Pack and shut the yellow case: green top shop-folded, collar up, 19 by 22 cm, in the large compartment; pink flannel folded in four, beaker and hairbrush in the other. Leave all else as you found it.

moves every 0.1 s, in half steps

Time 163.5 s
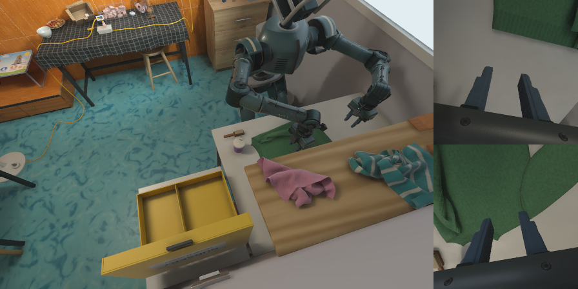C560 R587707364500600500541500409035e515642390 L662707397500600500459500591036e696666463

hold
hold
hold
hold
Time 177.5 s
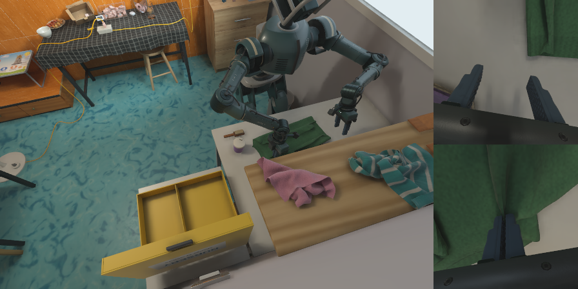C560 R572737369507599484540483410003e500655393 L652714391517594470492532594060e696669462

R500500500500500498500 L480510459504530487500
L482508458504530487500
L482508458504528487500
L480510459504528489500
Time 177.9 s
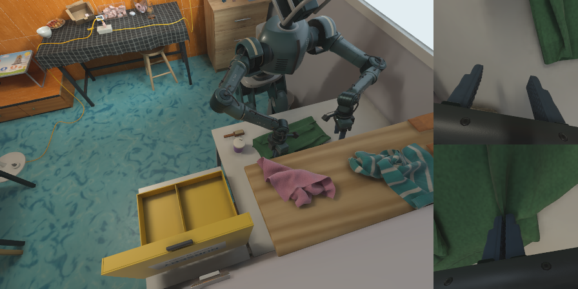C560 R572737369507598484540483410003e499655393 L647717381519593469517528595060e689668455

L480510459504528489500
L482510458506528487500
L482508458506530487500
L480508459504530487500
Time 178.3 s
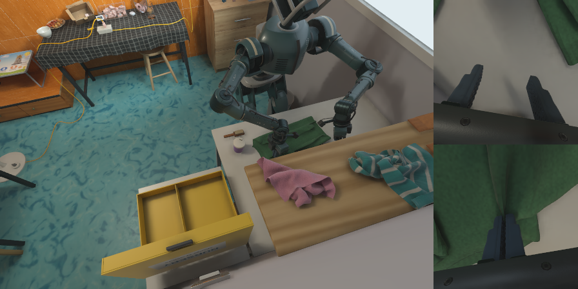C560 R572737369507599484540483410003e499655393 L643719372521593469540521589060e681667448

L480510459504528487500
L482510458504528487500
L482508458504530487500
L482508462504528489500
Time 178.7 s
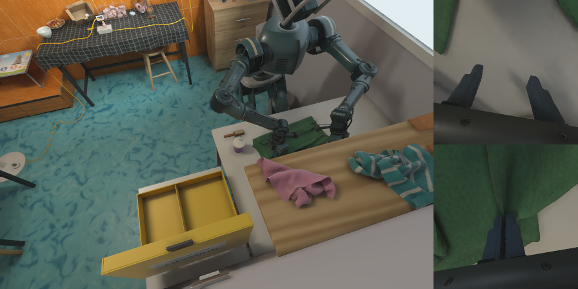C560 R572737369507599484540483410003e499655393 L639721363522592468561513578060e672666442

L489504477501516494500
L497502492
hold
L500500500500500500500
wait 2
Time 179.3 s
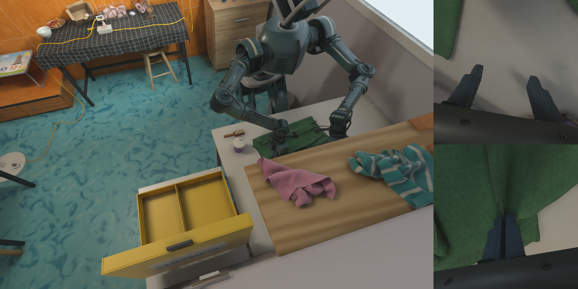C560 R572737369507599484540483410003e499655393 L638721361523592467565511576060e669666440

R504500501 L503500504 B500499499
R509500503500498500500 L509500507500498500500 B500499497
R512500502 L516500510 B501498494
R519500505500498500500 L520500513500496500500 B502497492
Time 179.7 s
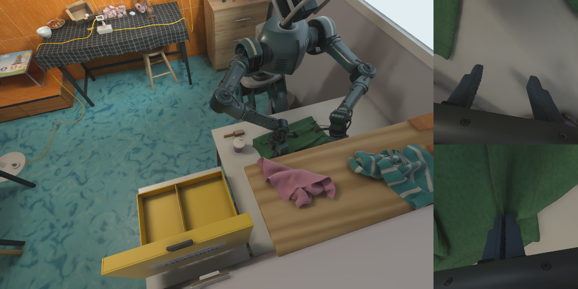C560 R572737369507599484540483410003e499655393 L638721361523592467565511576060e670666440

R525500506500496500500 L524502515500496500500 B502496491
R529500506500494500500 L529502518500494500500 B502495489
R534500509500494500500 L534500523500494500500 B503494486
R536500511500494500500 L538500525500494500500e538492523 B503494484
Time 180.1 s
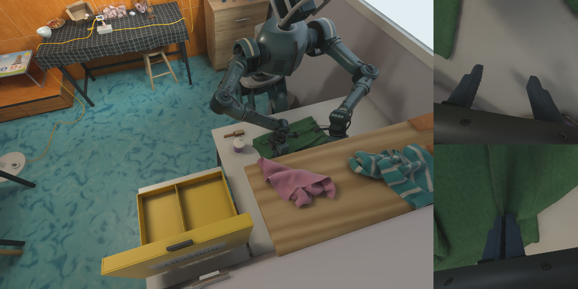C560 R572737369507599485540483410003e499655391 L638721361523592467564512576060e673667438

R540500510500494500500 L543500528502492500500 B504493483
R546498511500492498500 L547500531502492500500 B504493482
R548500513500492498500e541494488 L549500531500492500500 B504492481
R551500515500492500500e546496485 L552500535500492500500 B504491479
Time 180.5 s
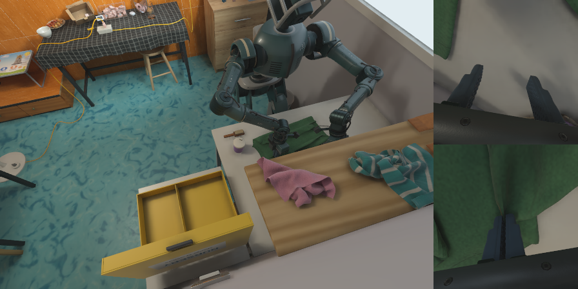C560 R572737369507599484541483410003e499655390 L638722362523592467564511576060e676666436

R553498514498490500500e547502487 L554498536500490500500 B505491478
R555502514500490500500e547506487 L556500536500490500500 B505491478
R555502516500490500500e547504489 L558504538502490500500 B505491477
R557498516500490498500 L558498538500490500500 B505490477
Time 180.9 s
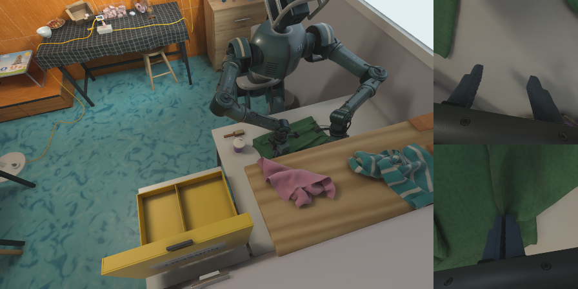C560 R572737369507599484541483411003e500655389 L639722362523592467564511576060e679665433

R555500516500492498500 L557502540500490500500 B505490477
R555498516500492500500 L556498538500490500500 B505491477
R555500516500490500500 L556502538502492500500 B505491477
R555500514500490500500 L556502536502492500500 B505491478
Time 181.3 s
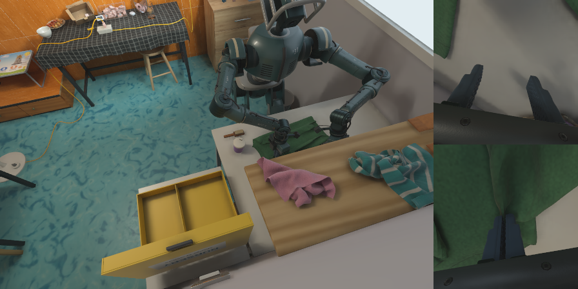C560 R573737369507599485541483410003e499657388 L639721362523592467564511576060e681665431

R551500515500492500500 L552500535500490500500 B504491478
R549500515500492500500 L550500535500490500500 B504492479
R546500513500492498500e544496496 L547500533500492500500 B504492481
R544500512498492500500e538498494 L545502530500494500500 B504492482
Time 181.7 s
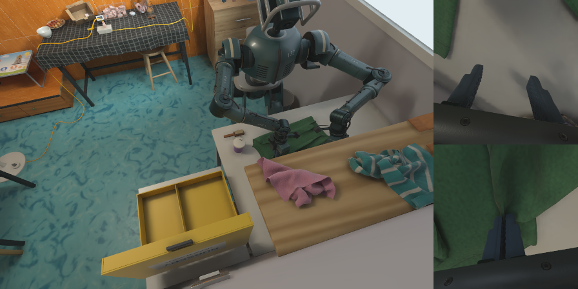C560 R573737369507599484541483410003e499657389 L639721362523591467564511576060e682665430

R540500510498494500500e534504497 L540502526500494500500 B504493483
R534500509500494500500 L536500525502494500500 B503494485
R531500507500494500500 L533500521502494500500 B503495487
R527500508500496498500 L527500518500494500500 B502496489
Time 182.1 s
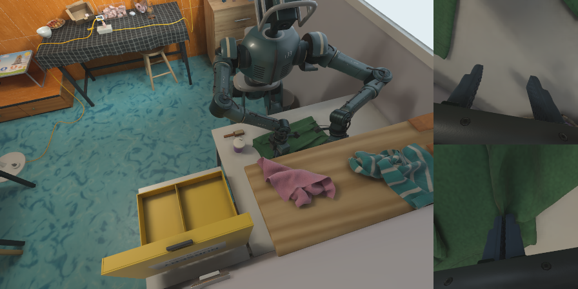C560 R573737369507598484541483411003e499658389 L639721362523592467564511576060e682664430

R521500507500496500500 L522500515 B502496491
R517500504 L518500512500498500500 B502497493
R510500502500498500500 L511500506 B501498495
R506500501 L507500503
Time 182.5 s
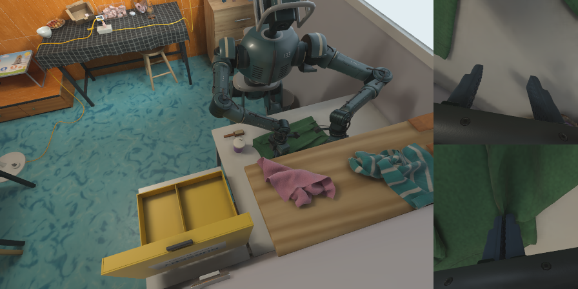C560 R572737369507599485541483411003e498659390 L639721362523592467564511576060e682664430

hold
L500500500
hold
hold
hold
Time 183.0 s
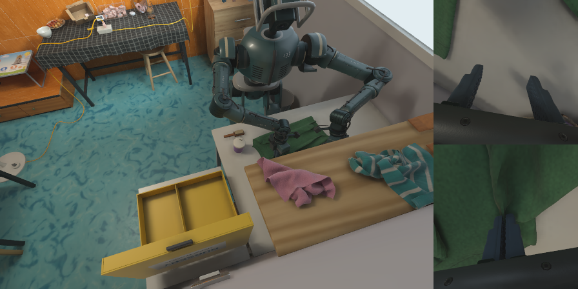C560 R573737369507599484541483411003e499659390 L639721362523592467564511576060e682664430

L492506473502506498500
R498500500 L484512444501512496500
L478516434501514496500
R498500498 L480514434501514496500
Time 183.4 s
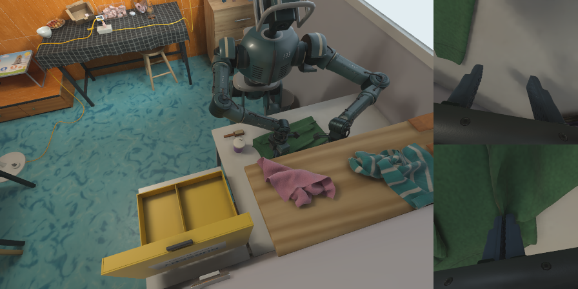C560 R572737369507599484541483411003e498659390 L635724351523591467570508571060e677665423

L480514434501514496500
R498500500 L480514436501512494500
R498500500 L480514436501514494500
L480514434501514496500
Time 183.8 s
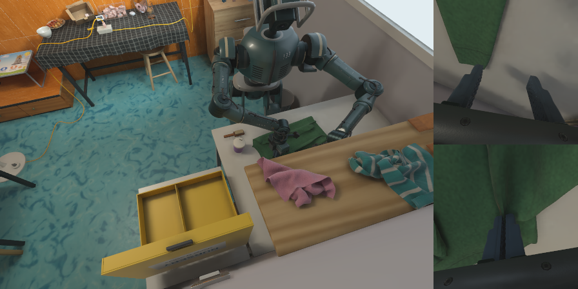C560 R572737369507599484541483411003e498659390 L631727336523591466578504563060e668667413

R498500498 L480514434499514496500
L480514436499514496500
R498500500 L480514436501514496500
R498502500 L481512438501512496500
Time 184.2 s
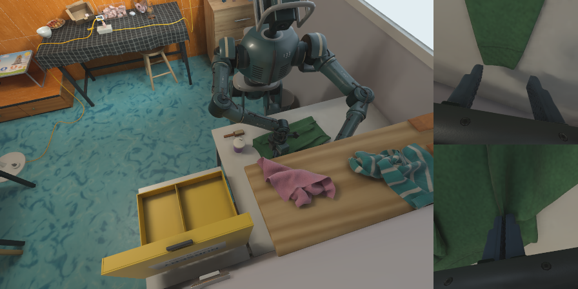C560 R572737369507599484541483411003e498659390 L627731322522591465584501555060e656669405

L488506461
L496500488498502498500
hold
hold
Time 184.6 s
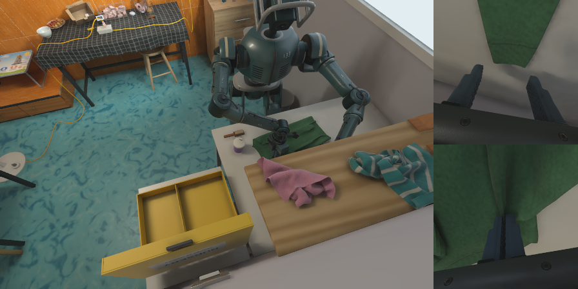C560 R572737369507599484541483411003e497659390 L626731319523591464585500553060e651670403

L500514502502492502505e491498495
L501528504505484503510
R500500500 L500528502505480505500
L500526502505480505500
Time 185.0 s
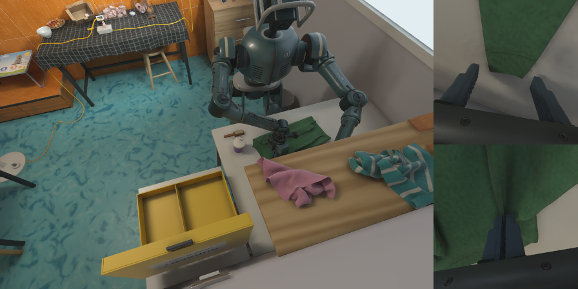C560 R572737369507599484541483411003e497659390 L626737319524592470578500563070e648671402

L500522502
L500518502
L500514500500500500500
L500510498
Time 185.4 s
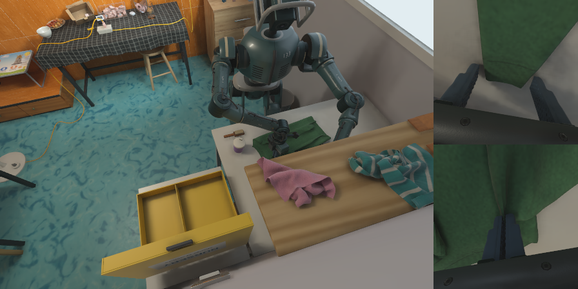C560 R572737369507599484541483411003e498659390 L626740320524593471576500565070e646673401

L500506500
hold
L500500500
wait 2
L500502500
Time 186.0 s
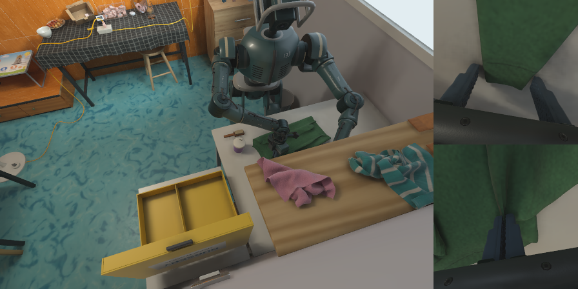C560 R572737369507599484541483411003e497659390 L626741320524593471576500565070e646673401

L500504500500500500460
L500504500500500500460
L500502500500500500460
L498502500500500500490
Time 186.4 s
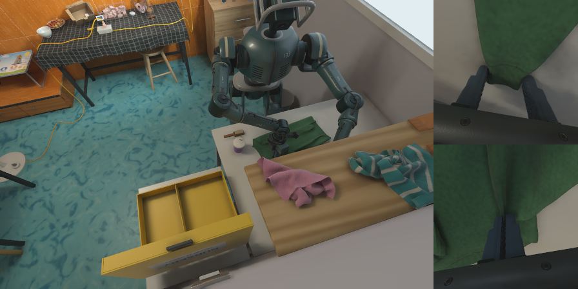C560 R572737369507599484541483411003e498659390 L626741320525593472576500565043e646674401

L498502498500500500490
L498502498500500500490
L500502500500500500490
L500502500500500500490
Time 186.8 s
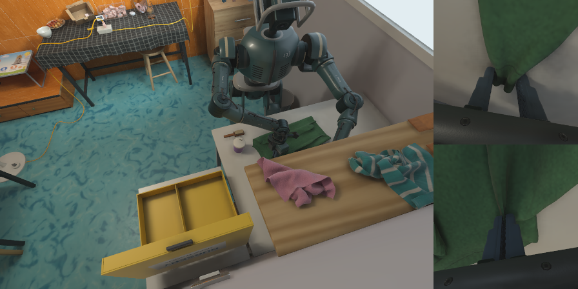C560 R572737369507599484541483411003e497659390 L626741320525593471576500565027e645674401

L500502500500500500490
L502502500500500500490
L502502500500500500490
L502502500500500500493
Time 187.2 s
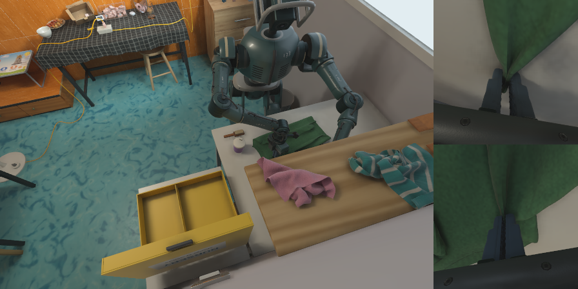C560 R572737369507599484541483411003e497659390 L626741320525593471576500565008e645674401

L500502500500500500494
hold
hold
hold
L500502500500500500490
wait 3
L494482501500496500500
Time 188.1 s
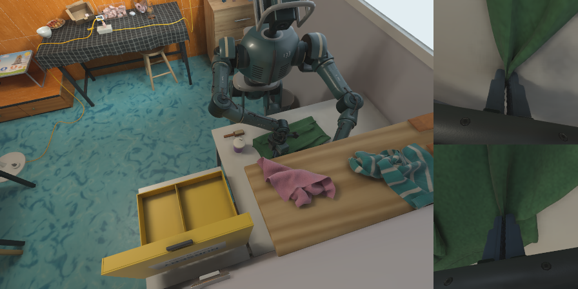C560 R572737369507599484541483411003e497659390 L626741320525593472576500565005e646674401

L490464503498494498500
L491460505495494497500
L496468511497492496500
L503476520500484498500
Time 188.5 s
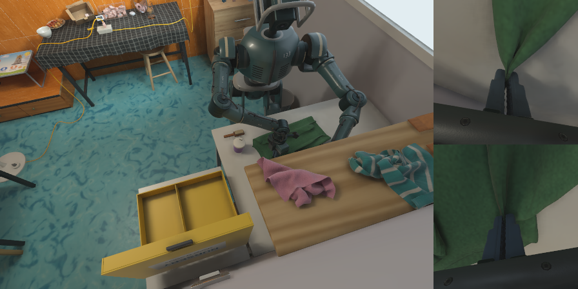C560 R572737369507599484541483411003e497659390 L624734321528591471573500569005e647670401

L511482531500478500500
L523486543500476500500
L532490554500474500500
L539492561500474500500e553490529
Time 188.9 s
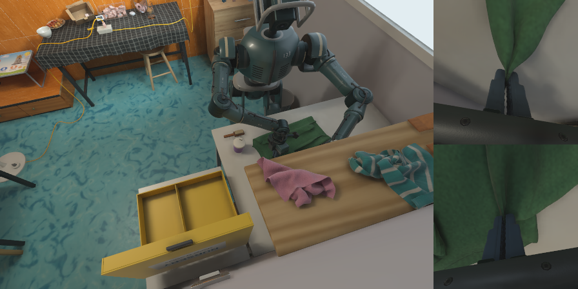C560 R572737369507599484541483411003e497659390 L630730332534591476557500582005e654669404

L540492567500474500500e553488531
L536490567502474502500
L530492566502474502500
L524490565503474504500
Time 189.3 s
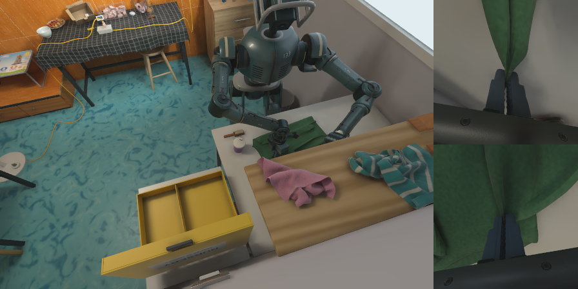C560 R572737369507599484541483411003e497659390 L637728347537592483540501592005e665667411

L522488564503472506500
L518486564503472506500
L516486566503472506500
L512486567503470508500
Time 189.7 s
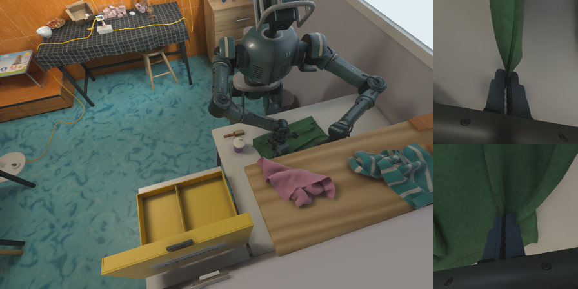C560 R572737369507599485541483411003e497659390 L641725361535593492520501598005e673667419

L508488568501470508500
L502490568501472506500
L494494572503472506500
L487498575503470506500e523496529
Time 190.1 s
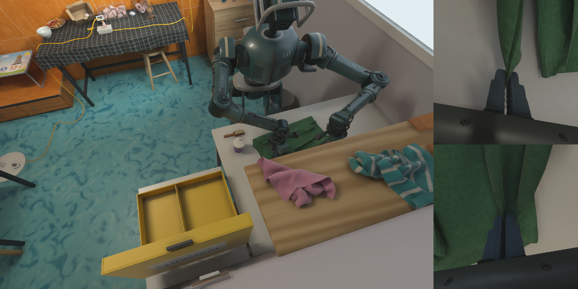C560 R572737369507599485541483411003e497659390 L641723377531595500498501600005e680667426

L482500582501468506500e523496531
L478500586501468506500e521500531
L478502584501470506500
L479502576501470504500
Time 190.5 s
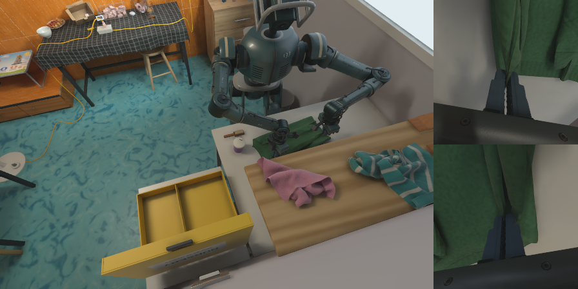C560 R572737369507599484541483411003e497659390 L636723395527596506475501597005e684667433

L481502565501470504500
L486506553499478504500
L488514540499488504500
L490522528499492504500
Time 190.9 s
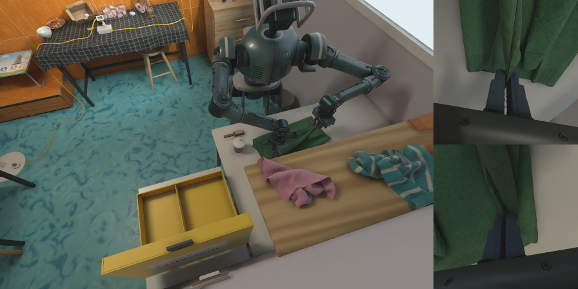C560 R572737369507599484541483411003e497659390 L633725406523597509462501593005e686668438

L492528517499494506500
L499530508
L506532501500498502500
L515534494500498502500
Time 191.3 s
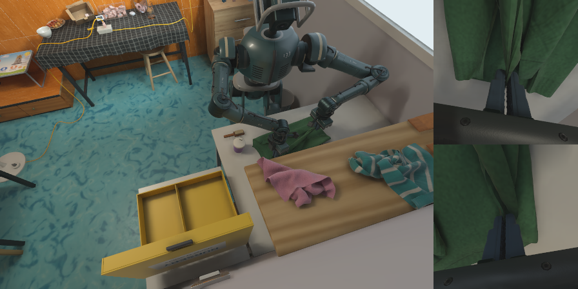C560 R572737369507599484541483411003e497659390 L633732408520598509460500592005e687669440

L521534489
L513522492498500500500
hold
L502500500
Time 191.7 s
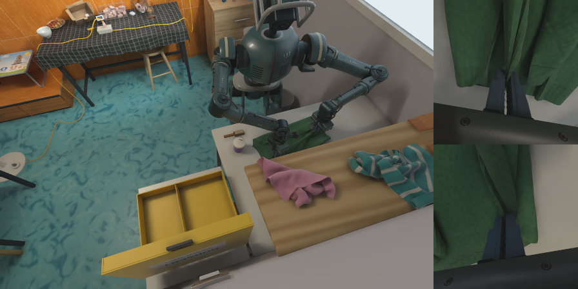C560 R572737369507599484541483411003e497659390 L636736406519598508460500592005e688670442

hold
hold
L500504500
R500500500500500500521 L500506500500498500529
hold
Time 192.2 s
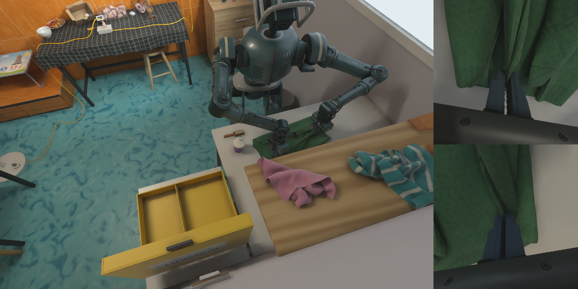C560 R572737369507599485541483411007e497659390 L636736406519598508460500592009e688671442

L500502500
hold
hold
hold
R500498500 L500498502
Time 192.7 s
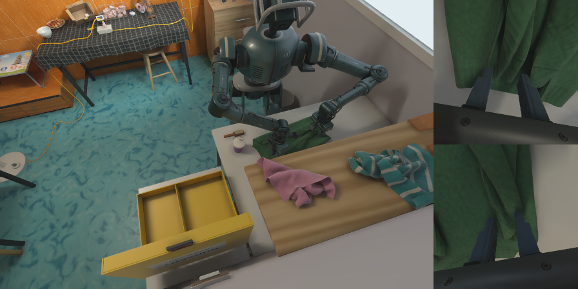C560 R572737369507599484541483411024e497659390 L636737406519598508460500591034e688671442

R500486500 L502484502
R500472500500500500504 L504468501
R500462500 L506458501
R500456500500502500504 L504454501500502502500
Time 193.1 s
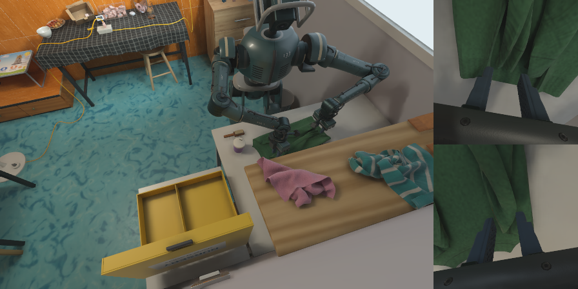C560 R572732369507599484541483411028e497656390 L637731406519598508460500591034e689668444

R498458502500512498500 L500458498503512504500
R495464505501522496500 L495466495503524504500
R489468510503524495500 L490472487503530506500
R488466514501524496500 L483474482503530506500
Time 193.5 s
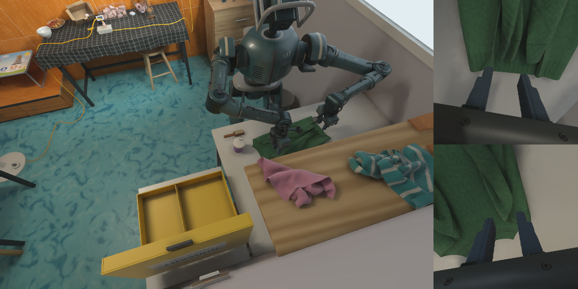C560 R570723370508598484529483406029e494652390 L636722405517598507474498597034e689666443

R485466518501526496503e479474505 L478474477503528506500e490490473
R481468523501526496500e479472507 L474474472501528506500
R479470525501526496500 L471476470501528506500
R478470528503526493500 L467478468503528506500
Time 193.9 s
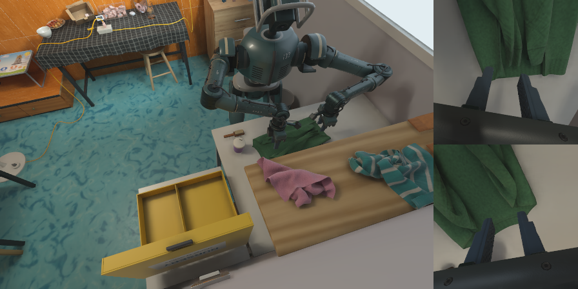C560 R566716375508598483509483402032e489647392 L630717399514599505496495600034e686665437

R478472528503526493500 L464478465503528506500
R478476528501526496500 L462482465503528506500
R478480528501526496500 L462486465501528506500
R479484525503526495503 L462488465501528506500
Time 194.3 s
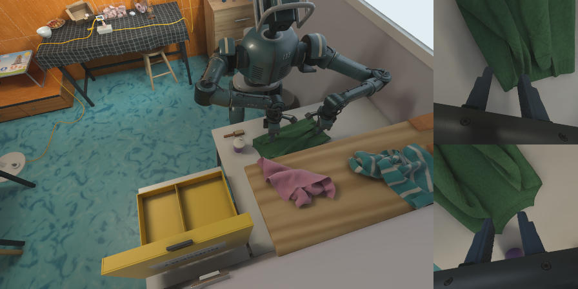C560 R561711381508598483488484402032e482644394 L622713392510599504518494598034e681665428

R483488525503526495500 L463492469501528506500
R487494522501526496500 L463496471503528506500
R487498520501528496500 L464498473503530506500e475494469
R489500520503530493500 L462500475501530506500
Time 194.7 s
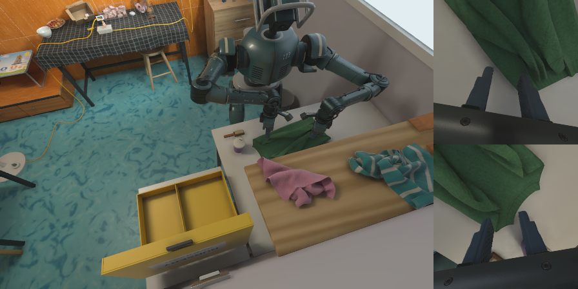C560 R558709386508598483467486407035e479642395 L614711385507600505540493591034e675665420

R490500518503530493500 L462500475501528506500
R490500518503530495500 L460500474503528506500
R490500518501532496500e496490503 L458500474503528506500
R492500517501532494500 L456500476501528508500
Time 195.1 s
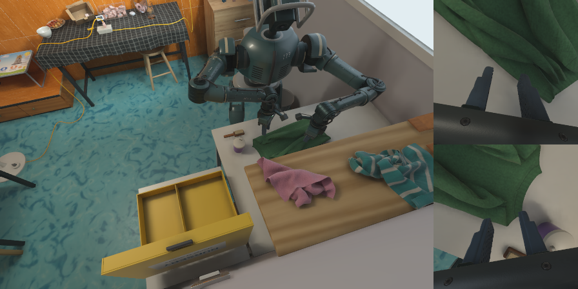C560 R555709390508598482445490417035e477642396 L605711379503600505559494580034e668665413

R492500517503530493500 L456500476501528508500
R492500515503530493500 L454500475501528506500
R492500515501532494500 L452500475501528506500
R492500515501532494500 L452500475503528506500
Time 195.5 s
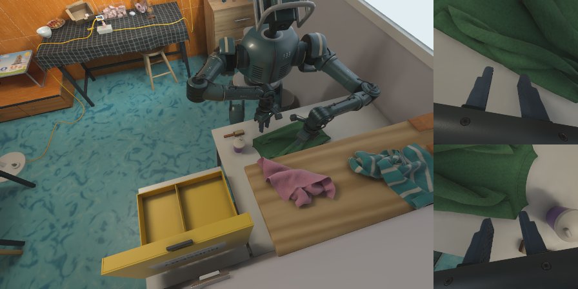C560 R554709394509598481427494432035e475642397 L594712374499600506575496565034e660665407

R494500515503532493500 L450500475503528506500
R494500515503532495500 L448500475501528506500
R494500515503530495500 L448500475501528506500
R496500513501528494500 L452498477501526506500
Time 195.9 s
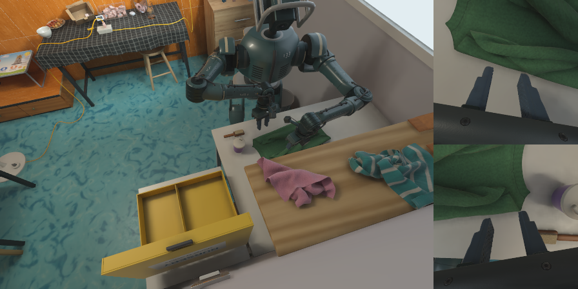C560 R552709397508598481412498452035e474642397 L583712368497600509588499547034e649666401

R497500509501518496500e500494502 L470498486501516504500
hold
L500502500
hold
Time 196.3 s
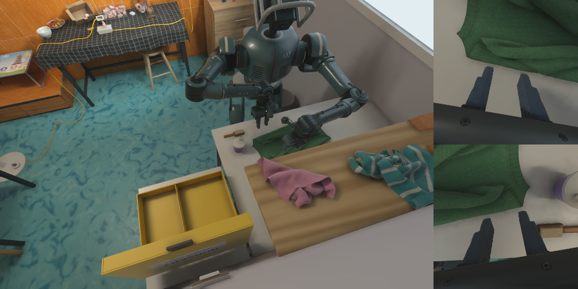C560 R552709398509598481409500459035e474641397 L579711367496599510591500541034e646666400

R498506498 L496504499
R491530493498500500500 L476526487
R482556488 L454550476500500500503
R480564487498500498500 L447560471
